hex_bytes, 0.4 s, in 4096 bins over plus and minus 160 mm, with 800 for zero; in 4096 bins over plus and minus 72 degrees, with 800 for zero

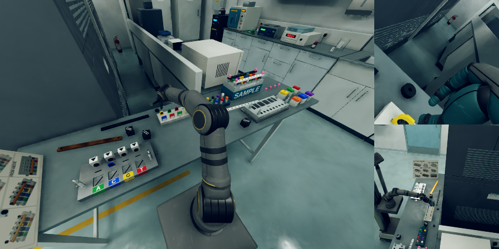R -169 493 640, -6 99 13, -42 -14 90, 7, tips 13 25 104, 13 53 106, 5 37 62. Base. Camera 584, 0 72 70, 100 0 0

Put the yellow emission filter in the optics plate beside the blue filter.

8027D49708008007F9FFF7FF84180080E7B6800800800800800800800
